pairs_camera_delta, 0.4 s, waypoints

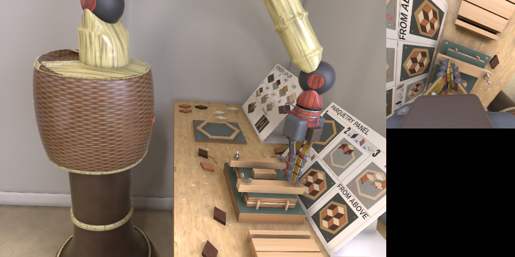R 273 129 787, -8 90 43, -90 12 -42, 0. Base. Camera 556, 10 -90 -43

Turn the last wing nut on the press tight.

position x=+30 y=-11 z=+29 rotation rx=+0.1 ry=-0.2 rz=+0.2 grip=+1 | base forward=+0 left=+0 turn_left=+0.0
